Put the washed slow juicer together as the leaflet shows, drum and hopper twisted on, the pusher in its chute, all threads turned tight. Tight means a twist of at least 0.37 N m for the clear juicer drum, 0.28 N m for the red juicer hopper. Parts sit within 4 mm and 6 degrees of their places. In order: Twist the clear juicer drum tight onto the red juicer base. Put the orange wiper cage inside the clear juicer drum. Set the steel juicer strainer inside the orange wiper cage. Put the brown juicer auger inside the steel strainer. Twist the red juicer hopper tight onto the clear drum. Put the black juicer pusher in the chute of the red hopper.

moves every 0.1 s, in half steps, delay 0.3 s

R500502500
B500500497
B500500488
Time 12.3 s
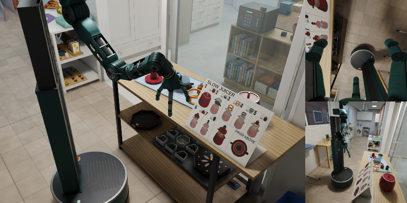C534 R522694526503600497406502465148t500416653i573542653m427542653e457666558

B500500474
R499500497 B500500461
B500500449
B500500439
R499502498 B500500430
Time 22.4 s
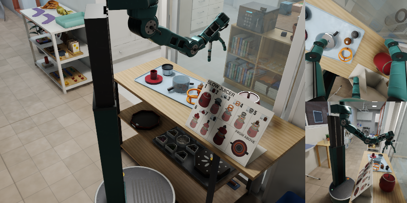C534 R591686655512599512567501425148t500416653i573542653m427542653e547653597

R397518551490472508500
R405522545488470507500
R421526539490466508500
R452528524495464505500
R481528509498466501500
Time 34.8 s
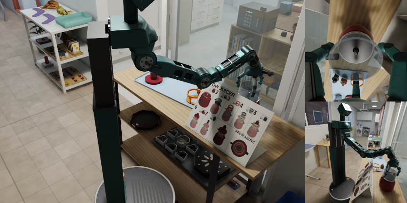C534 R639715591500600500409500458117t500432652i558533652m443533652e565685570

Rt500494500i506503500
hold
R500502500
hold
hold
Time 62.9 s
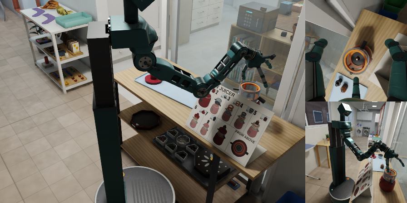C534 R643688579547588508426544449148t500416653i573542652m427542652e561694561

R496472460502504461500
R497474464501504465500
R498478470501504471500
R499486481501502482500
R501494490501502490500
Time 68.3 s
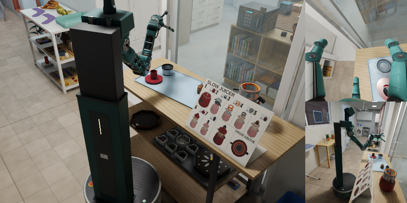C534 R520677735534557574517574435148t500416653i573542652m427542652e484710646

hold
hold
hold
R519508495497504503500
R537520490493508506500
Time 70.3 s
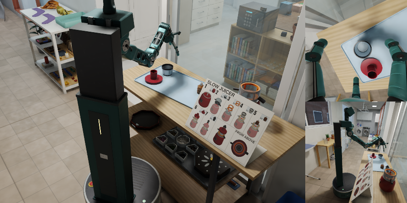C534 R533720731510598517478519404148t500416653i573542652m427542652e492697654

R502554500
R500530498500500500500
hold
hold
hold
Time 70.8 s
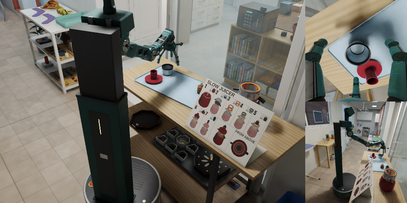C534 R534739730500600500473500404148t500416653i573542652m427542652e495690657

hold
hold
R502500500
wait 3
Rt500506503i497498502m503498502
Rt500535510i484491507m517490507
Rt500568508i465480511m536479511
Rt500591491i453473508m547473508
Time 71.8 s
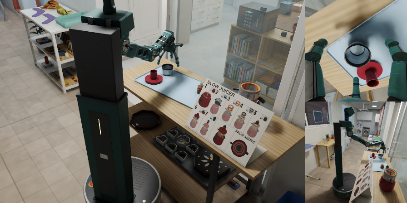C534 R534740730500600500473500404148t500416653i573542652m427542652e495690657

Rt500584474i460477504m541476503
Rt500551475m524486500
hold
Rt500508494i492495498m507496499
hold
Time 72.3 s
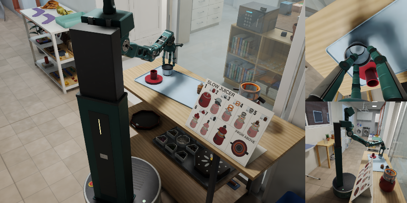C534 R534740730500600500473500404037t500511652i530518664m471517663e495690657

R497510503
R489522507500498500500
R486538510
R489550507500498500500
R497550503
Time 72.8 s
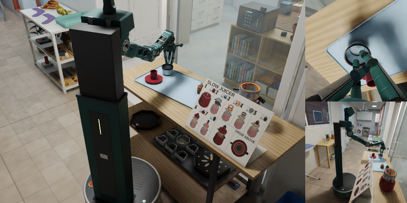C534 R534740730500600500473500404031t500535636i516509661m484509662e495690657

R500542500
R500528500
hold
hold
hold
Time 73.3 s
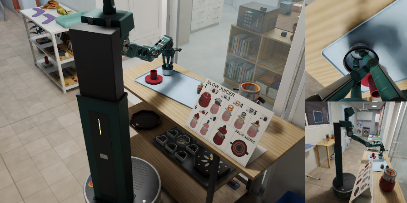C534 R532751732500600500474500403031t500535635i515509661m484509662e494690658

Ri508505500m492505501
hold
Ri510506501m492505501
Ri517510502m491505500
Ri520511502m488507501
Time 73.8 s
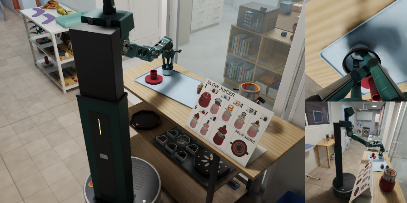C534 R532752732500600500474500403031t500535635i516509661m484509662e494690658

Ri520512501m486508501
Ri520512500m482510501
Ri520512500
Rm481511501
hold
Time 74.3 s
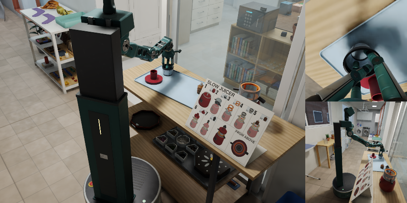C534 R532752732500600500474500403044t500535635i527516663m478513662e494690658

Ri518510500
hold
R500502500
R500492500
R500476500
R500448502
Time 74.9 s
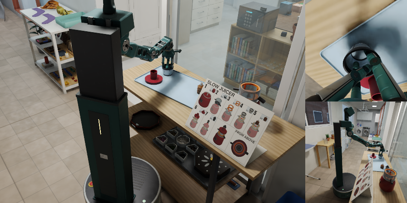C534 R532752732500600500474500403047t500535635i528516664m476514663e494690658

R500426500
R498402500500498500500
R494390502500494500500
R491382506500490500500
R487384507498488500500
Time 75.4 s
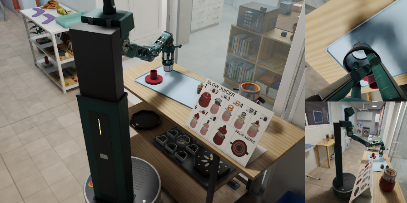C534 R532740732500600500474501403048t500535635i529517664m476514663e494690658

R486384508498486500500
R486384508498486500500
R486382508500486500500
R486384508500486500500
R486390508500486500500
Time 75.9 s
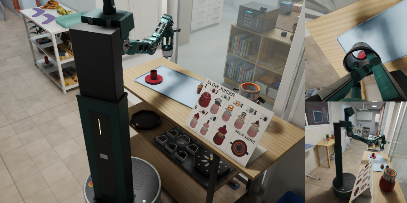C534 R530714733500600500482500402048t500535635i529517664m476514663e496681662

R486396508498486500500
R489420505499490502500
R493446504500494502500
R498476500
R500490500500498500500
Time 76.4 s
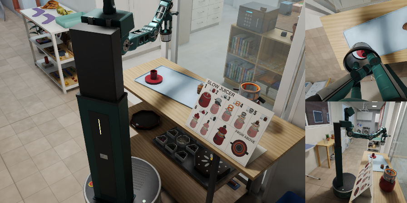C534 R526685735501600500495500400048t500535635i529517664m476514663e497662668

R500500500
hold
B500500499
B495500491
B486500477
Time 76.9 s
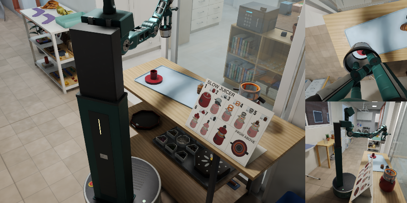C534 R525677735500600500498500400048t500535635i529517664m476514663e498655669

R503500495 B475501463
B466501454
R501494489 B460501445
B456502437
B454502432
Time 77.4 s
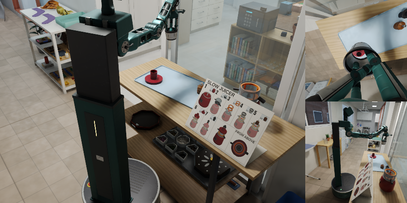C534 R538678722500600500488500401048t500535635i529517664m476514663e502655660

R500502500 B455502433
B459501438
B465501446
R499502506 B473500459
B483500474
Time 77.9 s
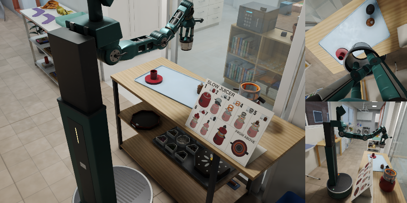C534 R558677675500600500465500406048t500535635i529517664m476514663e510655626

R499504508 B493499488
B499499484
B501499468
B501499450
B501499445
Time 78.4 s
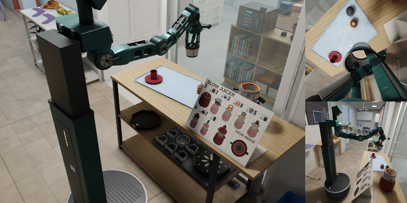C534 R563677654500600501455501410048t500535635i529517664m476514663e510655606

R502498493 B500499453
B500499471
R497500506 B502499486
R496500507 B509499486
B517499472
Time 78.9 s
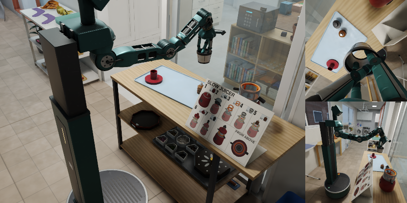C534 R579677632500600500442500418048t500535635i529517664m476514663e518655594

B527498454
B534498441
R508504496 B540497432
B543497427
R499500497 B544496425
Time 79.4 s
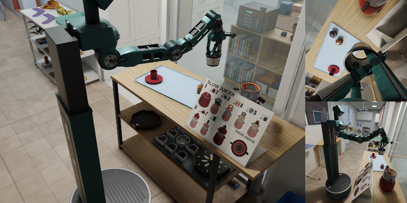C534 R590677623500600500436500423048t500535635i529517664m476514663e528655589

B543497427
B539497433
B534498443
B528498453
R494498505 B519499469
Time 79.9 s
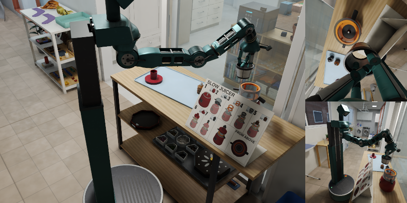C534 R628677584500600500417500444048t500535635i529517664m476514663e555655570

B509499485
R494498507
hold
hold
hold
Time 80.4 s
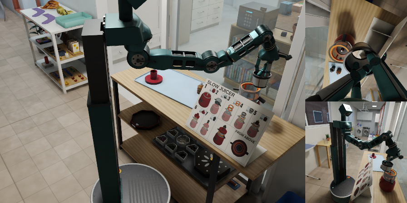C534 R641678564500600500411500455048t500535635i529517664m476514663e568655557

hold
hold
hold
hold
hold
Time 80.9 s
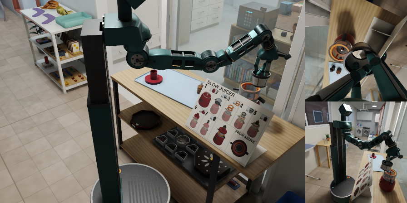C534 R640678565500600500411500455048t500535635i529517664m476514663e568655558

hold
R502484511 B500500500
R502468525500498500500
R503474556500496500500
R503500581500494500500
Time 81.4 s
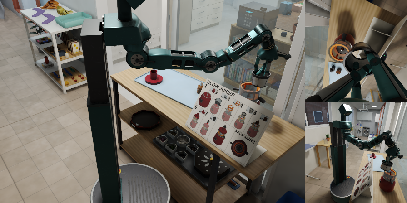C534 R640677564500600500411500455048t500535635i529517664m476514663e568655557

R503540591500492500500
R503572581
R500590566500496500500
R499586553500496500500
R499568539
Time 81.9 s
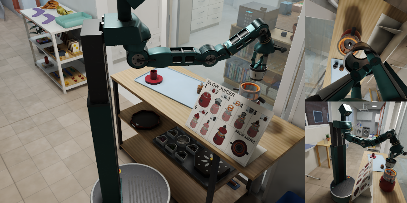C534 R640678581500600500413500451048t500535635i529517664m476514663e568651566

R498546526500498500500
R499524512
hold
hold
hold
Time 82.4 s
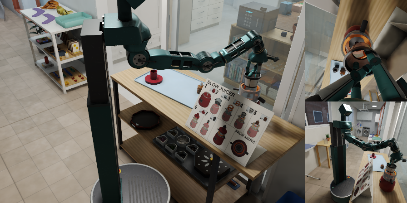C534 R640694592500600500414500449048t500535635i529517664m476514663e566664573

R504508507
R509516514500498500500
R509528514
R504538507
R500546502
R500546500500500498500
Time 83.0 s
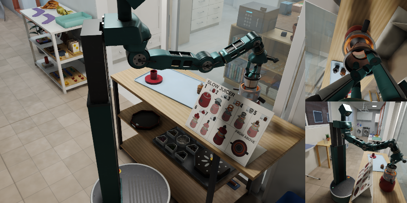C534 R641697594500600500414500448048t500535635i529517664m476514663e566663574

R500546500
R500544500
R500540498
R501534496
R499524494
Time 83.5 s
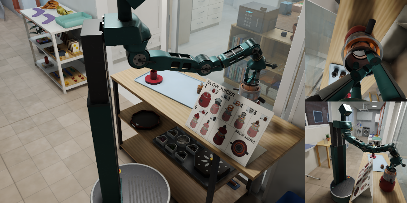C534 R642708595500600500415500448048t500535635i529517664m476514663e564669574

R499516494
hold
hold
hold
Ri490494499m504498500
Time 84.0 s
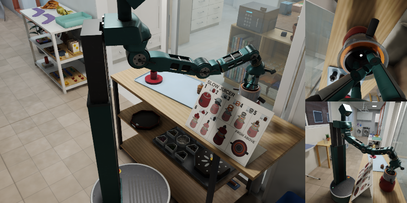C534 R642714594501600500415501448048t500535635i529517664m475514663e563672573

R500508498i489494498m514492498
R500494500i489494498
R500470502i491495498m509495498
R500446502m501500500
R498438500
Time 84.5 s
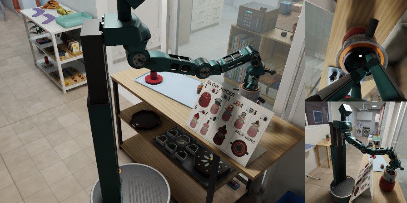C534 R642715594500600501415500448042t500535635i524514664m478513663e563672573

R500446500i499500500
R500464500
R500484500
Rm499500500
hold
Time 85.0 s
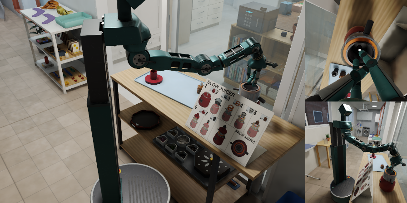C534 R642704594501600500415501448030t500535635i515509662m485509662e565667574

hold
Rt500495504i503502500m497502500
Rt500469520i518510502m482510502
R500500500t500437527i538522499m462522499
Rt500411518i543525495m457525495
Rt500414499i539523490m461522490
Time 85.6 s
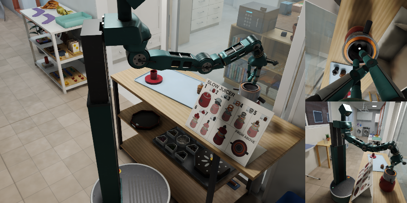C534 R642701594500600500415500448030t500534636i516509662m484509662e565666574

Ri527516490m473516490
Rt500472490
Rt500490496
hold
R497500503501498496500t500505500i496498500m504498500
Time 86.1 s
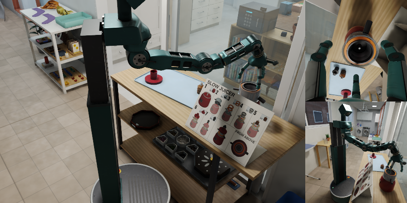C534 R642701594500600500415500448141t500422655i569540655m431540655e565665574

R493494511502496490500t500512500i491495500m509495500
R487490521505494481500t500512500i490494500m510494500
R480484532507492471500t500509499i491495499m509495499
R475482537507488465500t500505499i491495499m509495499
R472478539507488463500t500504500i490494500m509495500
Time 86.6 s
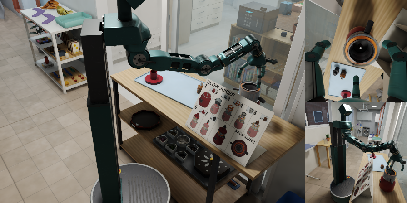C534 R641700595505600501416505446135t500425653i566538653m434538653e564669574

R472478539509488463500t500505500i489494500m510494500
R472478539511488464500t500507500i489494500m511494500
R474478539509488463500t500508500i489494500m510494500
R474480539509488463500t500508500i489494500m510494500
R476480539511488464500t500508500i489494500m510494500
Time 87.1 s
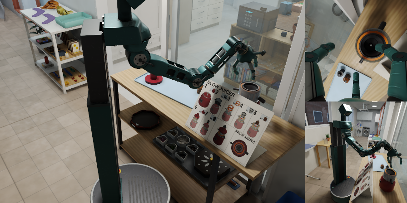C534 R636694605536593511428535440106t500435653i551529652m448530653e555689576

R476480539511488464500t500508500i490494500m510494500
R471484544510486465500t500509500i490494500m510494500
R460494556510484467500t500510500i495497500m510494500
R448512563504480483500t500512500i496498500m505497500
R440534568495478503500t500512500i497498500m504498500
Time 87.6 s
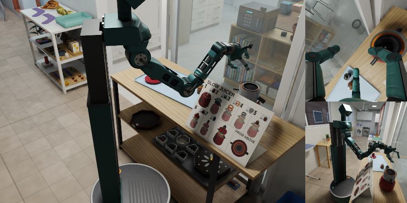C534 R630688615562575523450560438074t500448653i535520652m464521653e544703578

R441550566487480521500i499500500m501500500
R444558561482482531500t500507498i489494497m511494497
R449558556480482532500t500502500i499499500m501500500
R450558552478482532500t500505499i495497499m505497499
R448558553478482532500t500514497i487492495m513493495
